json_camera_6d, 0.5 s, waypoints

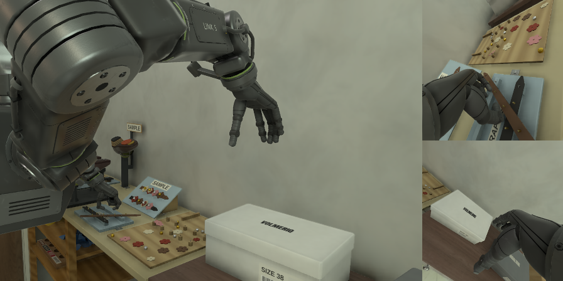R 76 -2 619, -3 99 13, 73 -7 68, 81, tips 13 -10 103, 18 89 104, 3 90 105, -11 90 102, -24 88 86. L -403 276 1261, -5 99 13, -99 -3 -10, 17, tips 14 -19 90, 14 -60 91, 5 -37 62, -9 -33 56, -18 -33 50. Base. Camera 494, 2 -99 -13
{"right": {"position": [0.076, -0.002, 0.619], "rotation": [-0.683, -0.110, 0.722, 0.730, -0.068, 0.680], "gripper": 0.081, "thumb": [0.013, -0.010, 0.103], "index": [0.018, 0.089, 0.104], "middle": [0.003, 0.090, 0.105], "ring": [-0.011, 0.090, 0.102], "little": [-0.024, 0.088, 0.086]}, "left": {"position": [-0.403, 0.276, 1.261], "rotation": [0.090, 0.133, -0.987, -0.995, -0.034, -0.096], "gripper": 0.017, "thumb": [0.014, -0.019, 0.090], "index": [0.014, -0.060, 0.091], "middle": [0.005, -0.037, 0.062], "ring": [-0.009, -0.033, 0.056], "little": [-0.018, -0.033, 0.050]}, "base": [0.000, 0.000, 0.000]}

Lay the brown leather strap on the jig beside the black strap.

{"right": {"position": [0.076, -0.002, 0.619], "rotation": [-0.683, -0.112, 0.722, 0.730, -0.068, 0.680], "gripper": 0.081, "thumb": [0.013, -0.010, 0.103], "index": [0.018, 0.089, 0.104], "middle": [0.003, 0.090, 0.105], "ring": [-0.011, 0.090, 0.102], "little": [-0.024, 0.088, 0.086]}, "left": {"position": [-0.400, 0.275, 1.260], "rotation": [0.805, 0.099, -0.585, -0.592, 0.084, -0.801], "gripper": 0.017, "thumb": [0.014, -0.019, 0.090], "index": [0.014, -0.060, 0.091], "middle": [0.005, -0.037, 0.062], "ring": [-0.009, -0.033, 0.056], "little": [-0.018, -0.033, 0.050]}, "base": [0.000, 0.000, 0.000]}
